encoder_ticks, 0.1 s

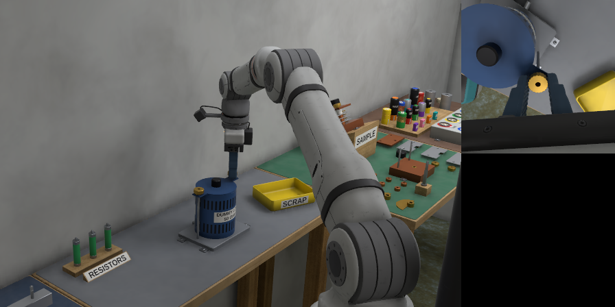R joints 47 58 57 0 66 -73, 540 -524 952, 0 0 -100, 43 -90 0, 24. Torso joints 541. Camera -109 852 1603, 40 -84 -37, -90 -44 4
2588,2703,2694,2046,2796,1219,24,541

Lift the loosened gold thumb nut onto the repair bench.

2587,2703,2691,2046,2799,885,14,541
